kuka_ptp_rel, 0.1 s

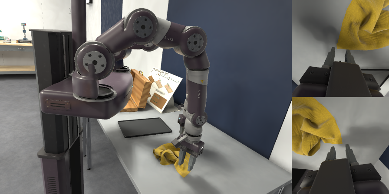R joints -15 51 37 83 1 10 -35, 411 -96 61, -1 0 -100, 76 -65 -1, 34. L joints -10 71 0 101 0 9 -68, 444 125 61, 0 0 -100, -98 -22 0, 34. Torso joints 901. Base. Camera 225 -722 562, -1 94 -34, 99 4 9

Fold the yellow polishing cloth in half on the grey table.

R: PTP_REL {A1 0.15, A2 0.72, A3 -0.35, A4 -0.78, A5 2.41, A6 0.77, A7 -0.52}
L: PTP_REL {A1 0.08, A2 0.56, A3 -0.15, A4 -0.80, A5 1.31, A6 0.86, A7 -2.38}
